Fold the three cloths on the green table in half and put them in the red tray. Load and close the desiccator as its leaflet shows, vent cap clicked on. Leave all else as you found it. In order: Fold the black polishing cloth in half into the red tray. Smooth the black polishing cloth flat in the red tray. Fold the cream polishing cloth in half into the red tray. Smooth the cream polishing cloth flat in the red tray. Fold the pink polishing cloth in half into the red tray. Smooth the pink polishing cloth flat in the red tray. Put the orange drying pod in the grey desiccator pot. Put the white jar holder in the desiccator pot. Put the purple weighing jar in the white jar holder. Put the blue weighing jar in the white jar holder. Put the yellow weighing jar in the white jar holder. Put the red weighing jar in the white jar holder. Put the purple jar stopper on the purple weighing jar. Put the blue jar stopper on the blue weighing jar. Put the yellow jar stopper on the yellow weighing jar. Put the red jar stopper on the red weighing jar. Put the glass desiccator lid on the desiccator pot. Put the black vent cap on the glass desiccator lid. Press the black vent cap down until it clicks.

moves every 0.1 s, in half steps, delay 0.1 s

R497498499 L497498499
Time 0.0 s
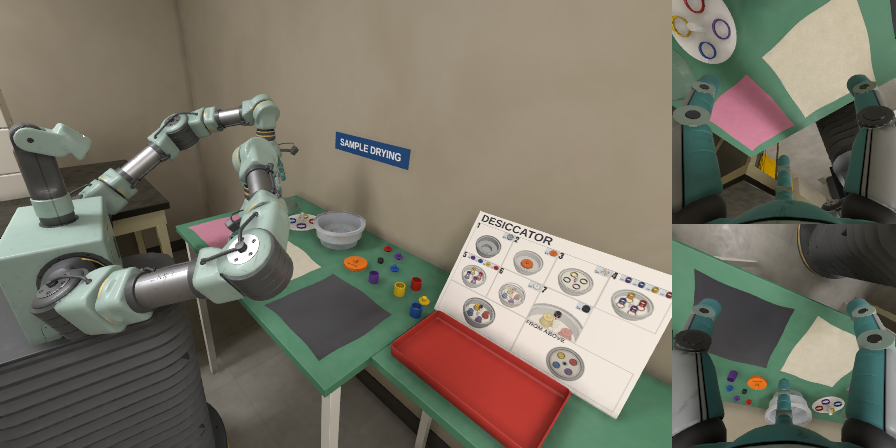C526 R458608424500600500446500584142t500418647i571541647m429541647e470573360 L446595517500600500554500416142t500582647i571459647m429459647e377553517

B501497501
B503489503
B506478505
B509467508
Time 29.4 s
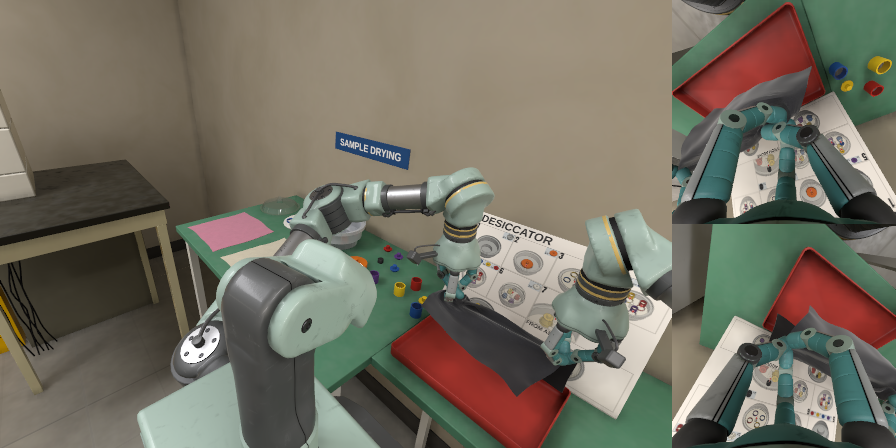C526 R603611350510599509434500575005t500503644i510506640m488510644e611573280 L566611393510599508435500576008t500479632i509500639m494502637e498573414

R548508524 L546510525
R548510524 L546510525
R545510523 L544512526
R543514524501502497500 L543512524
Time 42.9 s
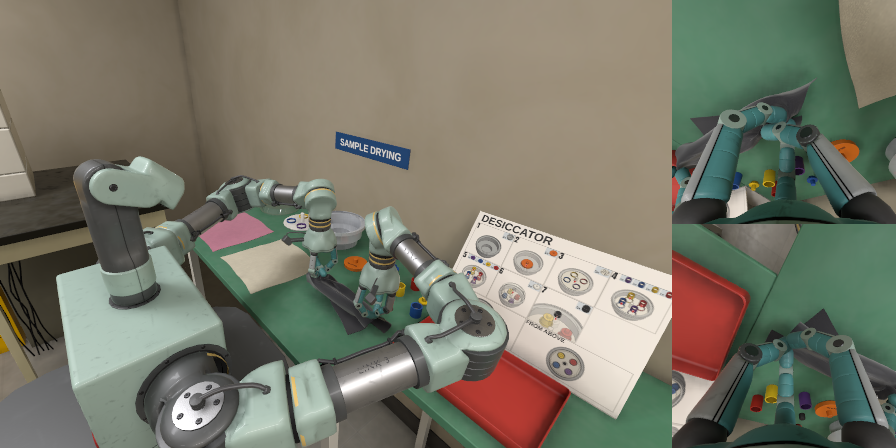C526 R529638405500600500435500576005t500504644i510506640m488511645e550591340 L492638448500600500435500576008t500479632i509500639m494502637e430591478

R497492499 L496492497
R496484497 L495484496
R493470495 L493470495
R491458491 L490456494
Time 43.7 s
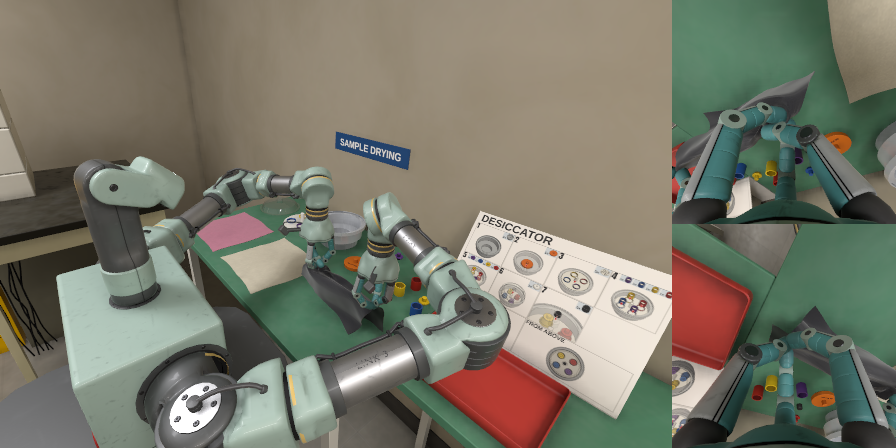C526 R527628404500600500435500576005t500504644i510506640m488511645e549584339 L490628447500600501435500576008t500479632i509500639m494502637e429584477

R451456457 L452458458498500501500
R444472449 L443472452
R440482446 L438480447
R439484445498500501500 L437484446
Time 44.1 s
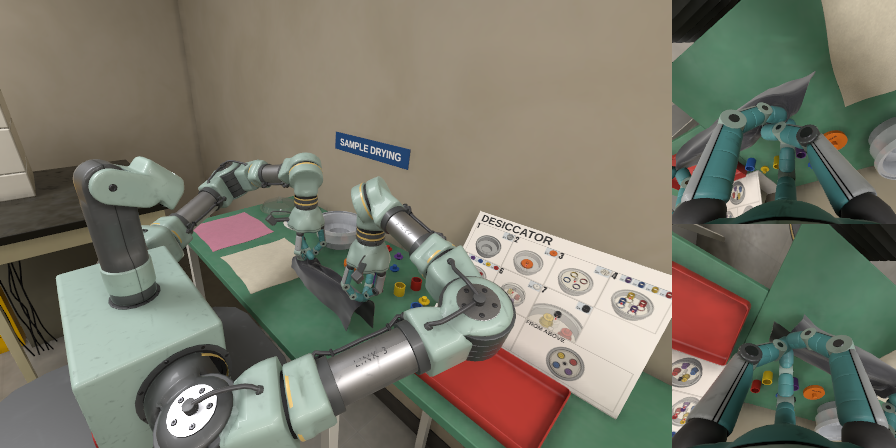C526 R519620398500600501435500576005t500504644i510506640m488511645e549579337 L483619441500600500435500576008t500479632i509500639m494502637e426579477

R439484445 L437484444
R439486445 L439486445
R441492448 L441490448
R446500452 L449500453
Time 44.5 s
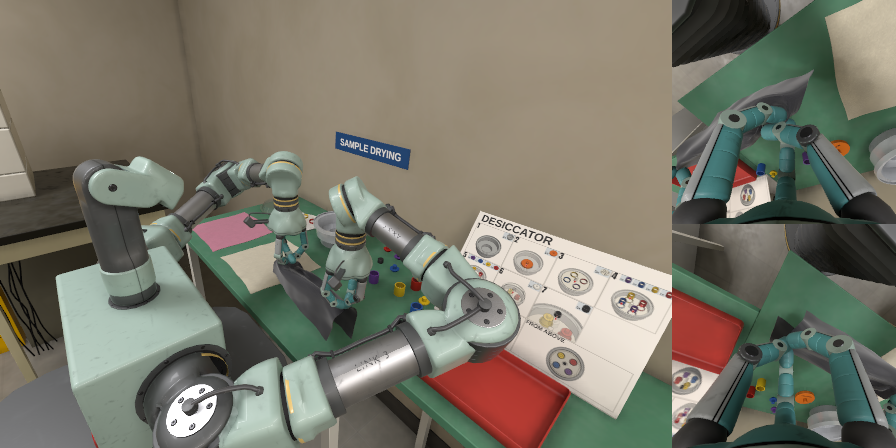C526 R508617389500600500435500576005t500504644i510506640m488511645e549578336 L471617431500600500435500576008t500479632i509500639m494502637e424579478

R464514468 L465514469
R485526485 L485526485
R504534503e506532503 L503534501
R514536513e507532501 L513536511
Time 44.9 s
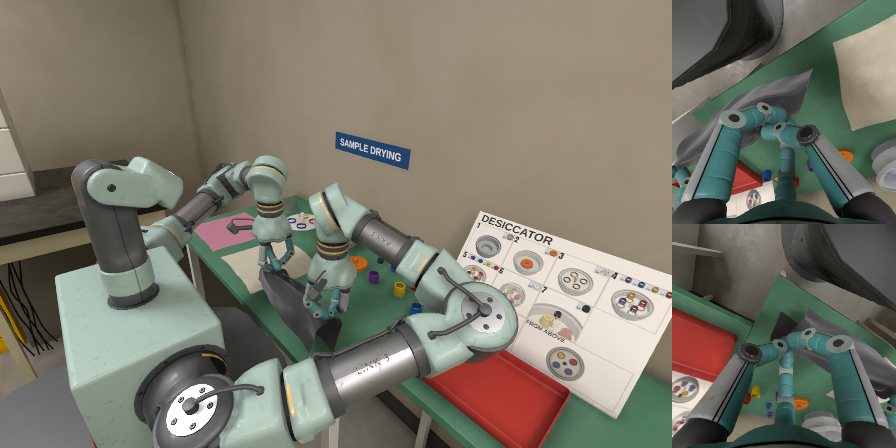C526 R501619382500600500435500576005t500504644i510506640m488511645e549581337 L464619425500600500435500576008t500479632i509500639m494502637e425581478

R521534518e506530499 L521534518
R525530520 L524530523
R526528522 L527528524
R527528524 L527528524
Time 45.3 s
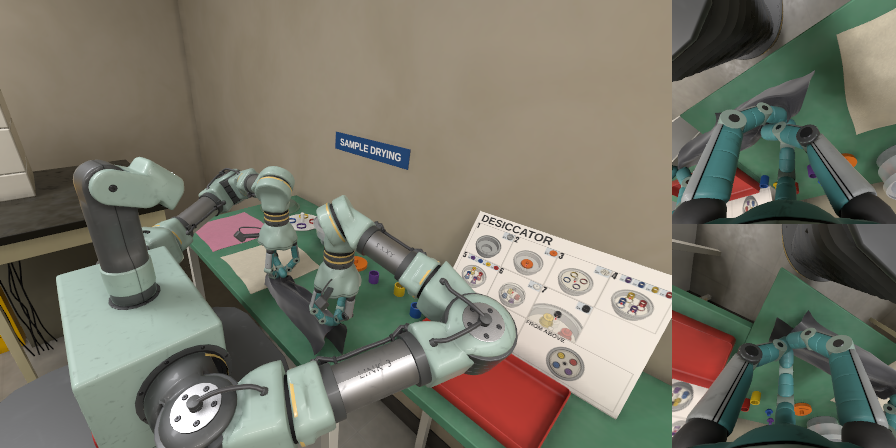C526 R505626385500600500435500576005t500504644i510506640m488511645e550586337 L468625428499600500435500576008t500479632i509500639m494502637e425586479

R528528526 L527528524
R527528524 L527528524
R527526524 L527526524
R527526524 L528526526
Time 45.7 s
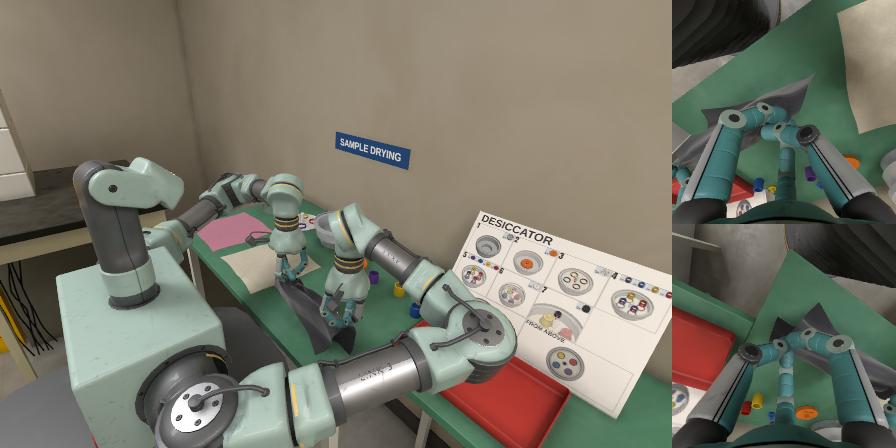C526 R510631390500600499435500576005t500504644i510506640m488511645e551589336 L473631433499600500435500576008t500479632i509500639m494502637e425589480

R530524525 L530524525
R531524526 L530524525
R531522526 L530522525
R531522526 L531522526
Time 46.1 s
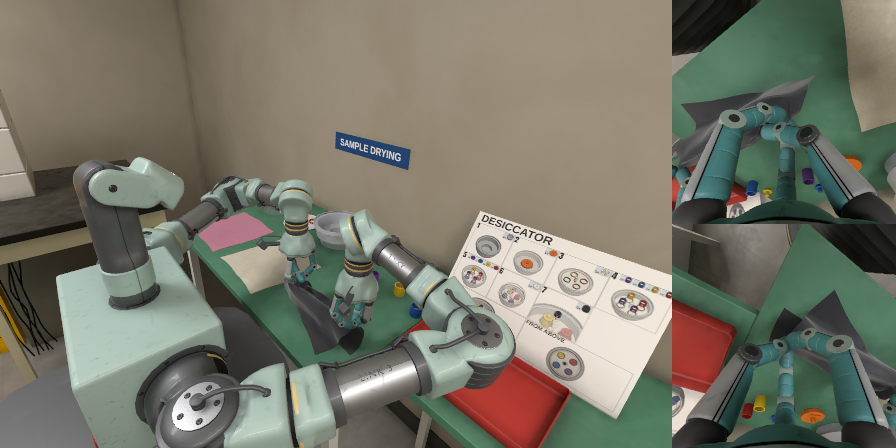C526 R515636395500600499435500576005t500504644i510506640m488511645e551592337 L479636437499600499435500576008t500479632i509500639m494502637e426591480

R531522526 L531522526
R531522526 L531522526
R529522527 L531522526
R529522527 L529522527
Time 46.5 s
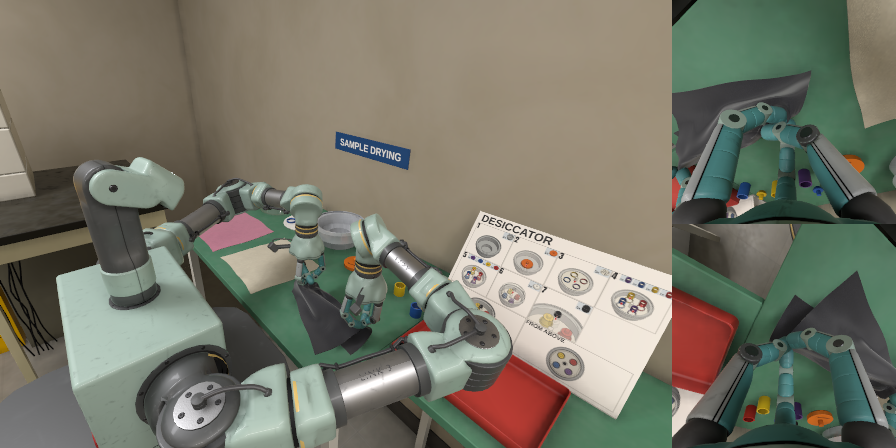C526 R521640400500600499435500576005t500504644i510506640m488511645e551594338 L485640442499600499435500576008t500479632i509500639m494502637e427593480

R531522526 L529522527
R531522526 L531520526
R530518525 L531518526
R527516524 L530516525
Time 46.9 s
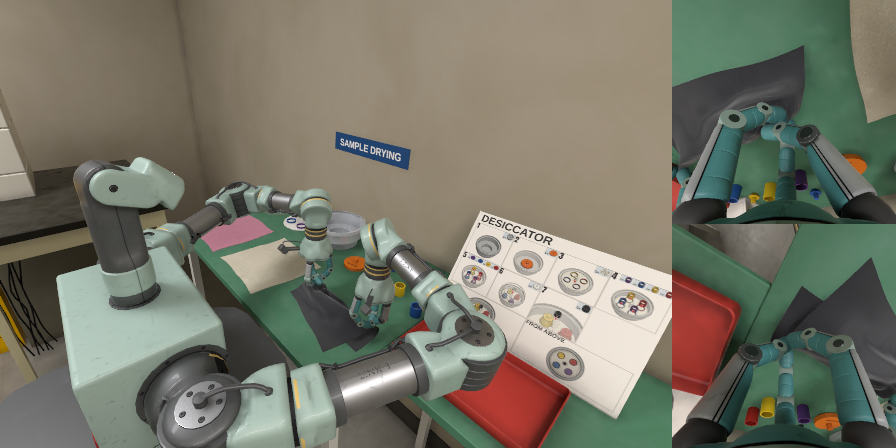C526 R527645405500600499435500576005t500504644i510506640m488511645e551596340 L490645447499600499435500576008t500479632i509500639m494502637e429595479

R526512522 L524514523
R523510521 L522510520
R522508520 L522508520
R521506518 L521506518
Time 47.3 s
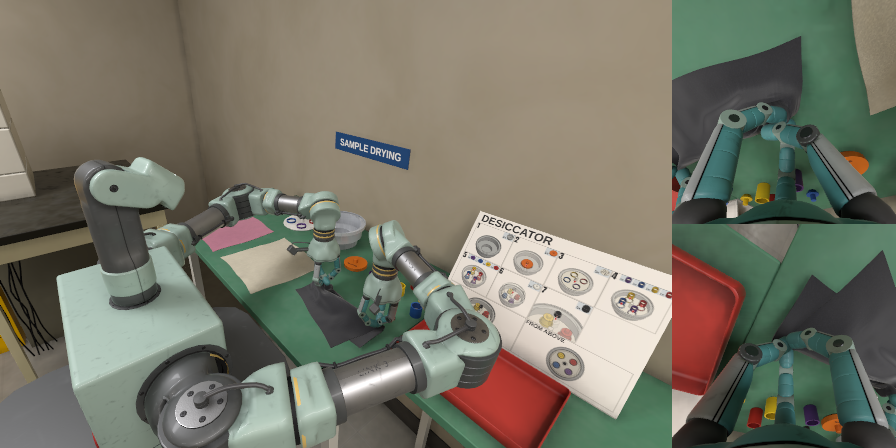C526 R532648409500600499435500576005t500504644i510506640m488511645e550597342 L495648452499600499435500576008t500479632i509500639m494502637e431597478

R520506516 L519504517
R517504514 L514504513
R509502509 L509502509501500497500
R505500504 L506500503
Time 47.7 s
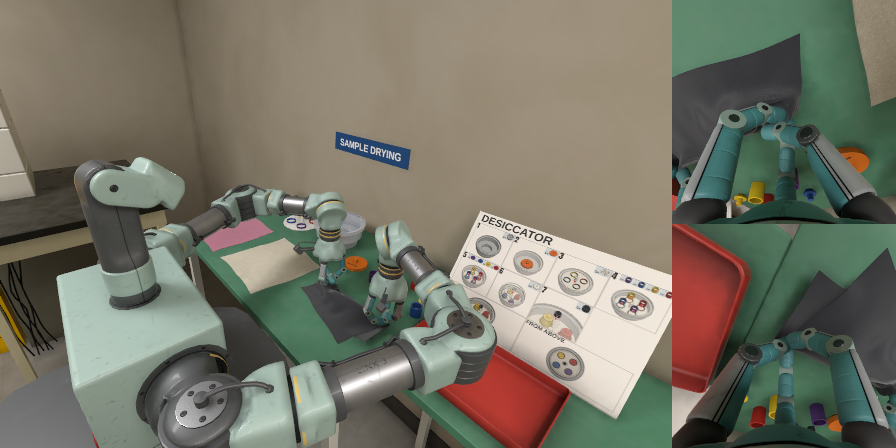C526 R536649412500600500435500576005t500504644i510506640m488511645e550597344 L499649455499600500435500576008t500479632i509500639m494502637e433597477

R503498501 L503498501
hold
hold
hold
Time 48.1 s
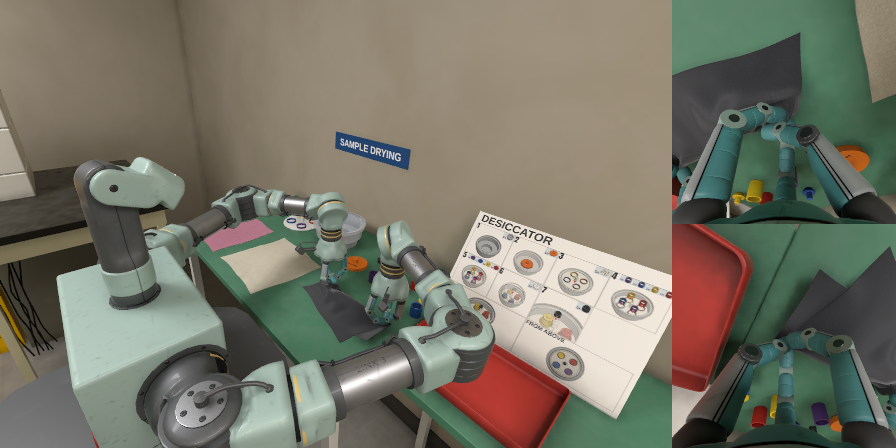C526 R537650413500600500435500576005t500504644i510506640m488511645e549597344 L500649456501600500435501576008t500479632i509500639m494502637e433597477

hold
Lt500501500i486503491m510502494
Rt500507493i493496496m519486487 Lt500510505i492499496m503498499
Rt500485501i506503503m501496497 Lt500533514i506491503m490491506
Rt500471503i515509506m488504501 Lt500543514i516486507m480485509
Rt500468504i515510507m486507502 Lt500542512i518485507m480485508
Rt500476502m486508503 Lt500530506m489488504
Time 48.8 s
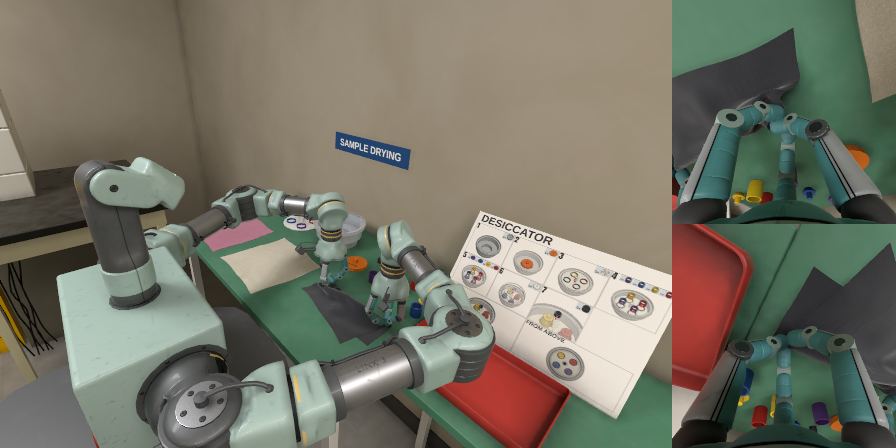C526 R537649413500600500435500576011t500492645i515507642m487507644e549597344 L500649456501600500435501576005t500501641i514495642m485496642e433597477

Rt500490500m493504501 L499496498t500516503i506495502
Ri502501500 Lt500508501i501499500
Lt500501499
hold
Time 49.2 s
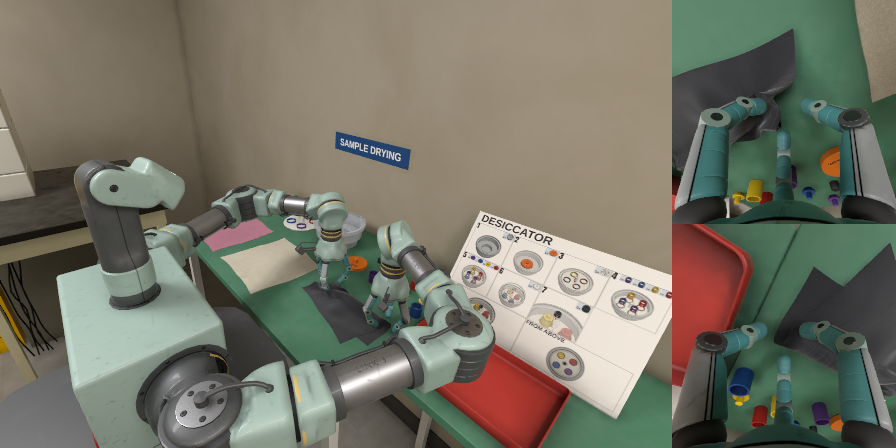C526 R537649413500600500435500576044t500469647i525514647m474515646e549597344 L500649456501600500435501576045t500532648i526484647m474485646e433597477

hold
L500498500
R500496500
R501494502 L501496502
L503496501
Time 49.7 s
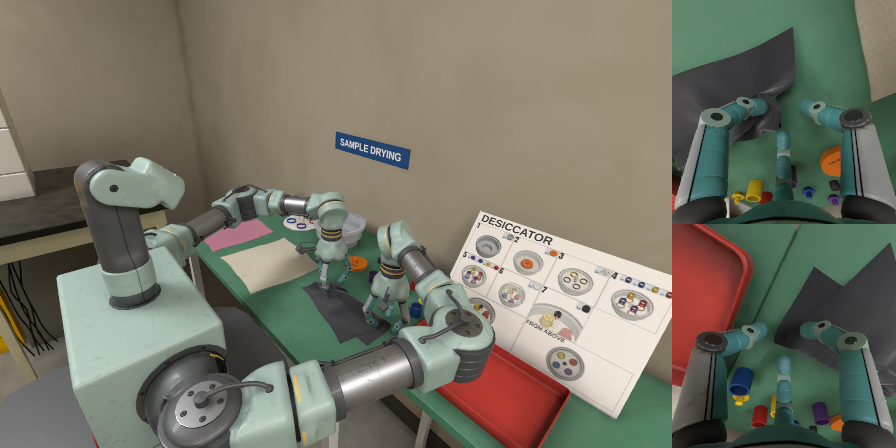C526 R537649413500600500435500576045t500469647i526515647m474515646e549597344 L501649456501600500435501576044t500530647i526485646m474485646e434597477

R501496502 L503494501
R501496502502500499500 L503496501
R503496501 L501494502501500502500
R503494501 L502496503
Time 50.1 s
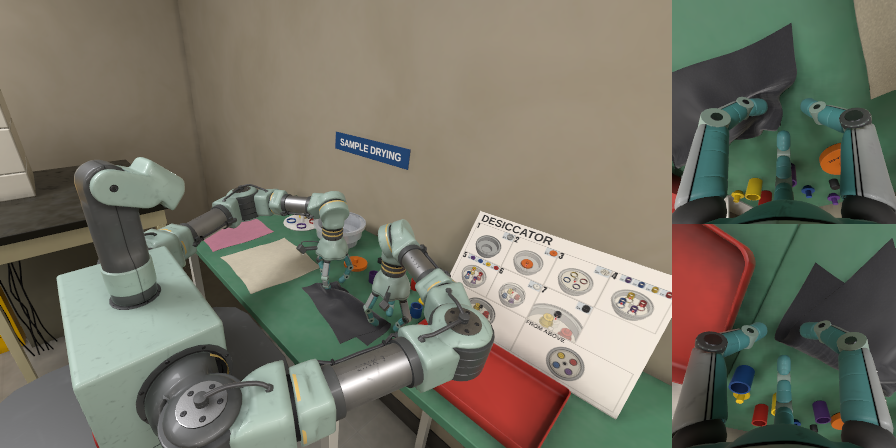C526 R538649414500600500435500576045t500469647i526515647m474515646e549597345 L501649456500600500435501576044t500530647i526485646m474485646e434597477

R503494501 L503494501
L503496501
R501496502 L503496501
hold
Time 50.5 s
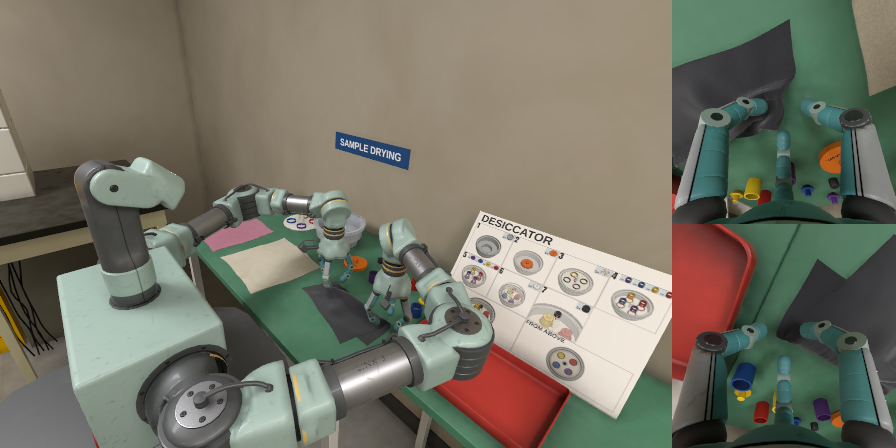C526 R538648414500600500435500576045t500469647i526515647m474515646e549597345 L502649457500600500435500576044t500530647i526485646m474485646e435596477

L500496500
R500496500
hold
L499498498
hold
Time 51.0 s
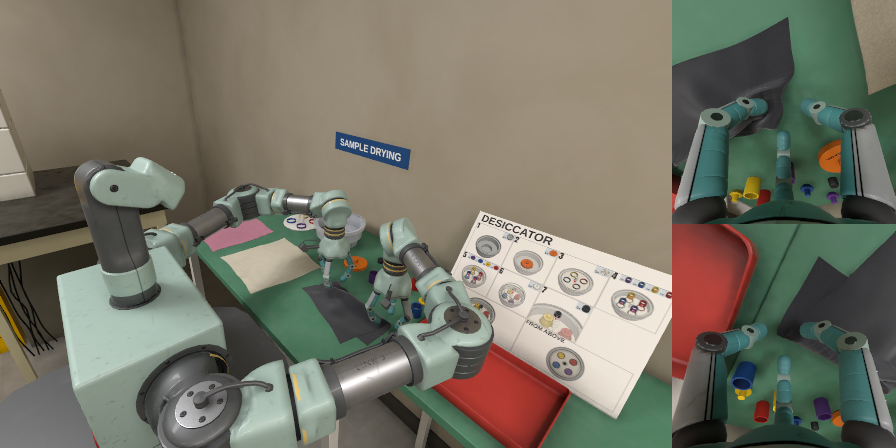C526 R539648415500600500435500576045t500469647i526515647m474515646e549596345 L502648457500600500435500576044t500530647i526485646m474485646e435596476

hold
R499494498500498500500 L499494498500502500500
R499490498 L499488498
R499480498500496500500 L500478500500504500500
R499470498500494500500 L500470500500506500500
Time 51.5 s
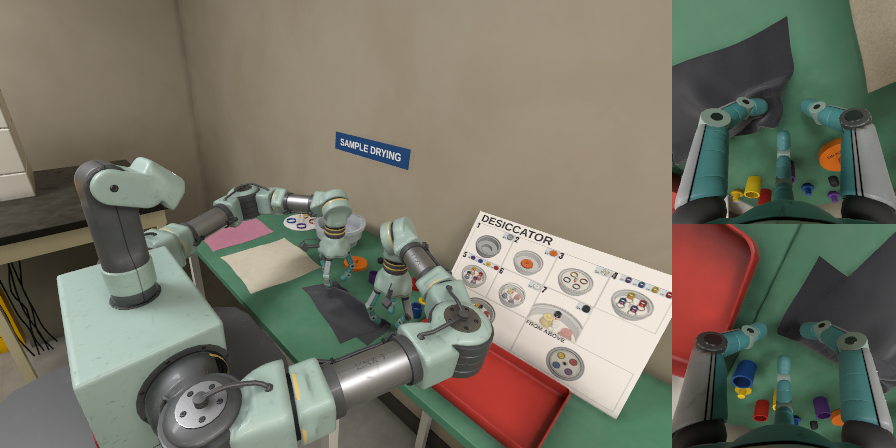C526 R539648415500600500434500575045t500469647i526515647m474515646e549596345 L503648457500600500436500576044t500530647i526485646m474485646e435596476

R497458499500490500500 L500458500500510500500
R496452500500486500500 L497452499500514500500
R489456497500480500500 L493454495499520498500
R485464494500472500500 L486466492499528498500
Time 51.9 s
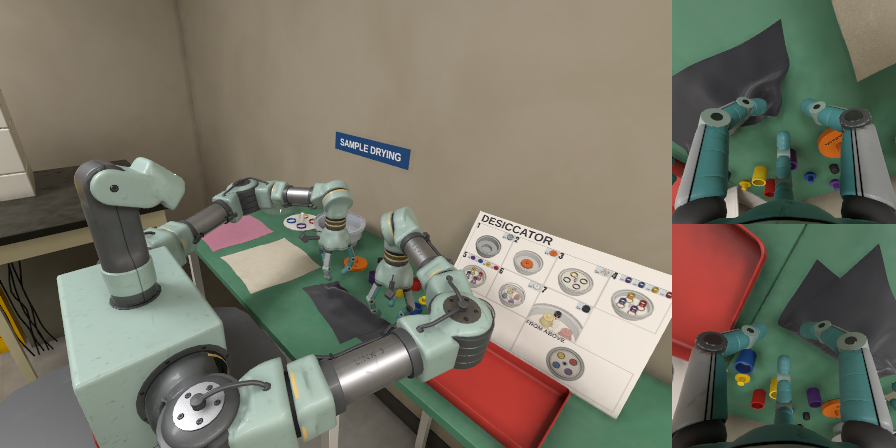C526 R539641415500600500430500571045t500469647i526515647m474515646e548591345 L503641458500600500441500581044t500530647i526485646m474485646e435591476

R479476491500466500500 L483478491500536500500
R478484489500460500500 L482486489500540500500
R474490487500458500500 L482488487500540500500
R472492486500458500500 L481490486500540500500
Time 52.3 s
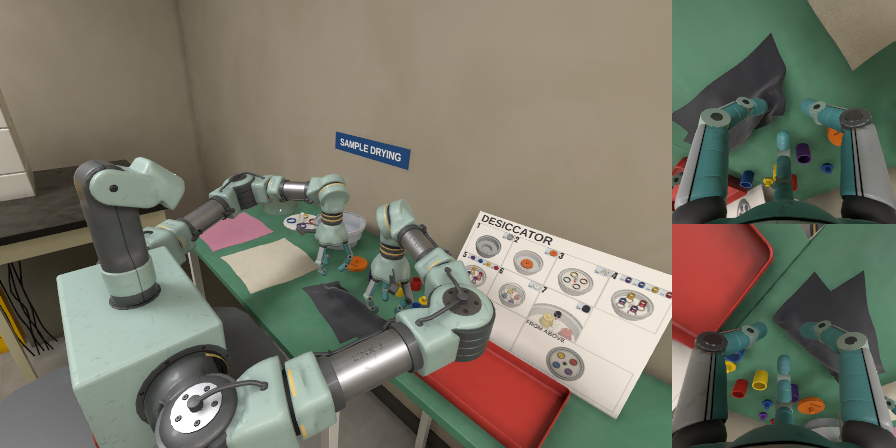C526 R535637414500600500416500554045t500469647i526515647m474515646e548587345 L500637456500600500460500591044t500530647i526485646m474485646e433587476

R470494487500460500500 L480492484500542500500
R467494486500460500500 L478494485500542500500
R469494485500458500500 L478494485500542500500
R469494485500458500500 L476494486500540500500
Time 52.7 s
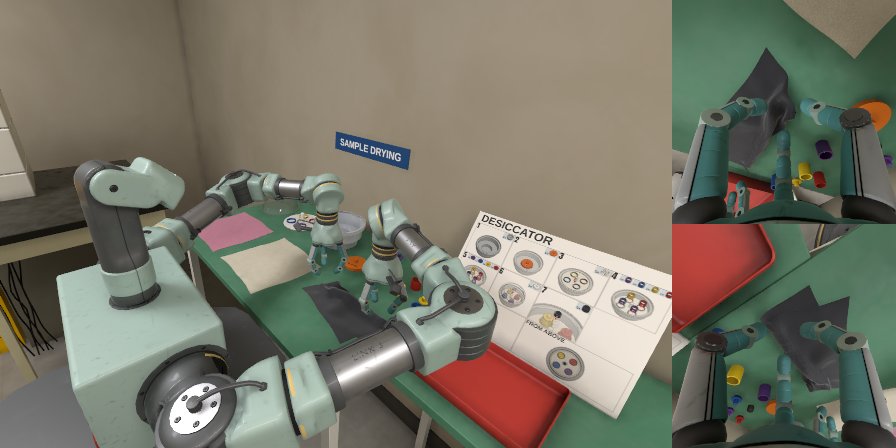C526 R530636412500600500405500531045t500469647i526515647m474515646e548586344 L497636454500600500484500599044t500530647i526485646m474485646e431585477

R469494485500458500500 L477494483500540500500
R469494485500460500500 L478494485500540500500
R470494487500460500500 L478494485500542500500
R470494487500460500500 L477494483500542500500
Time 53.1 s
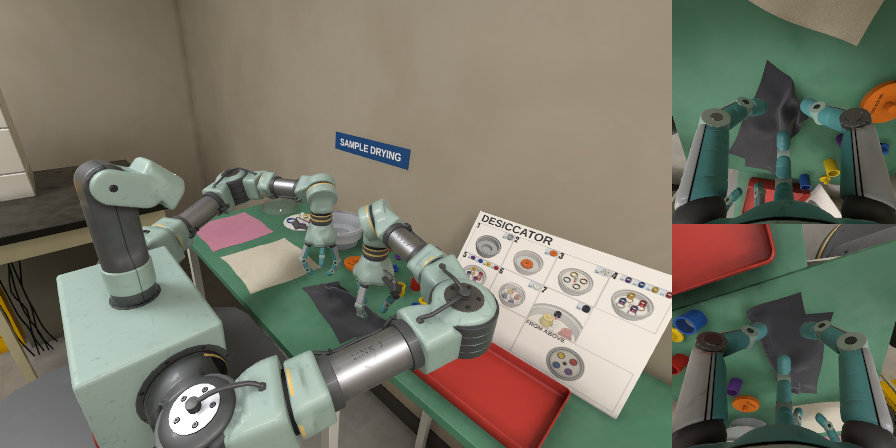C526 R525635410500600500400500506045t500469647i526515647m474515646e548584343 L493635451500600500509500600044t500530647i526485646m474485646e428584478

R469494485500458500500 L477494483500542500500
R469494485500458500500 L477494483500542500500
R469494485500458500500 L478494485500540500500
R469494485500458500500 L478494485500540500500
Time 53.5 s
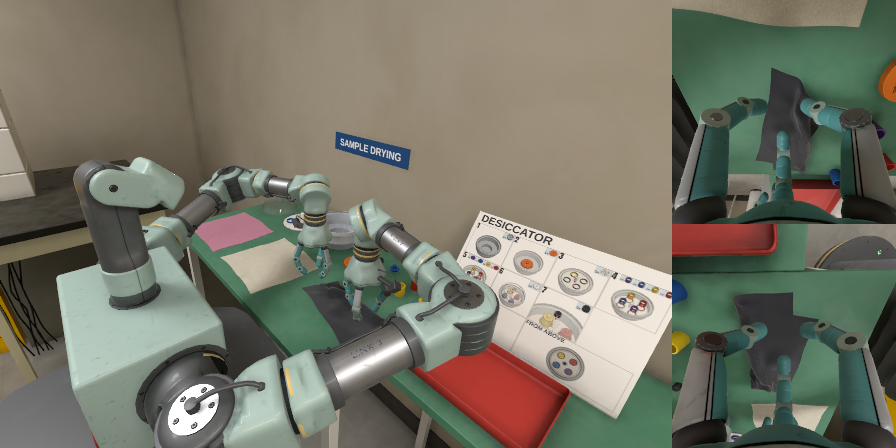C526 R520635407500600500402500480045t500469647i526515647m474515646e548583343 L489635449500600500535500594044t500530647i526485646m474485646e426583478

R467494486500458500500 L478494485500540500500
R470494487500460500500 L477494483500542500500
R469494485500460500500 L477494483500542500500
R470494487500460500500 L477494483500540500500
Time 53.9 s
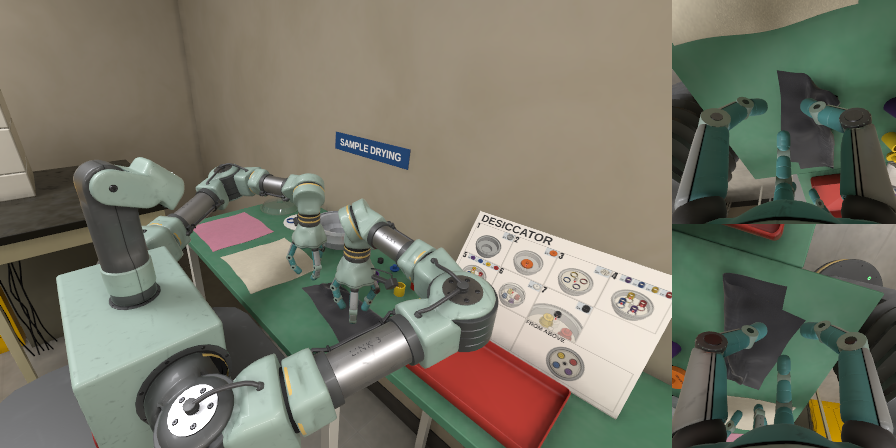C526 R514634405500600500410500456045t500469647i526515647m474515646e547581344 L485634446500600500558500582044t500530647i526485646m474485646e423581479

R473494488500464500500 L481494486500536500500
R478496489500470500500 L484494488500530500500
R483496491500480500500 L489494492500520500500
R490496494500488500500 L492496493500512500500
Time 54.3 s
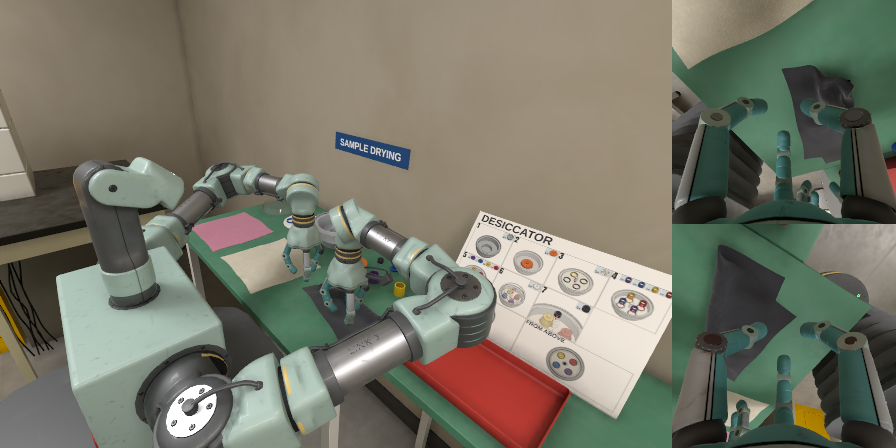C526 R510634404500600500422501438045t500469647i526515647m474515646e546580344 L482634444500600500574500568044t500530647i526485646m474485646e421580479

R494496497500494500500
hold
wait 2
R499500498500502500500t500502499i497499499m502499499 L500500500500502500500t500497499i498502499m502502499
R498504497500504500500t500510497i488493495m512493496 L498504501500506500500t500491497i490506497m510506497
